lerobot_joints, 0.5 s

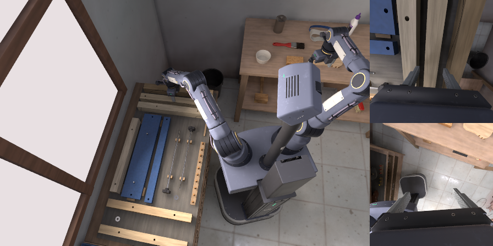R joints 9 -1 -4 98 -20 79 -10, 355 -371 400, 0 0 -100, 0 -100 0, 110. L joints 6 58 -31 65 10 55 40, 568 400 113, -1 -2 -100, 93 -38 -1, 60. Torso joints 595. Base. Camera -368 391 1517, 46 -1 -89, -20 -98 -9
{"right_j1.pos": 9.2, "right_j2.pos": -1.4, "right_j3.pos": -4.4, "right_j4.pos": 98.3, "right_j5.pos": -19.9, "right_j6.pos": 78.8, "right_j7.pos": -10.5, "right_grip.pos": 100, "left_j1.pos": 6.0, "left_j2.pos": 58.2, "left_j3.pos": -31.1, "left_j4.pos": 64.9, "left_j5.pos": 10.2, "left_j6.pos": 54.6, "left_j7.pos": 40.3, "left_grip.pos": 55, "t1.pos": 595.4, "forward.pos": 0.0, "left.pos": 0.0, "turn_left.pos": 0.0}

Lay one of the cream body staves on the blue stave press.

{"right_j1.pos": 9.2, "right_j2.pos": -1.4, "right_j3.pos": -4.4, "right_j4.pos": 98.4, "right_j5.pos": -19.9, "right_j6.pos": 78.9, "right_j7.pos": -10.5, "right_grip.pos": 100, "left_j1.pos": 9.6, "left_j2.pos": 65.0, "left_j3.pos": -29.6, "left_j4.pos": 62.2, "left_j5.pos": 11.2, "left_j6.pos": 48.7, "left_j7.pos": 39.5, "left_grip.pos": 55, "t1.pos": 595.4, "forward.pos": 0.0, "left.pos": 0.0, "turn_left.pos": 0.0}
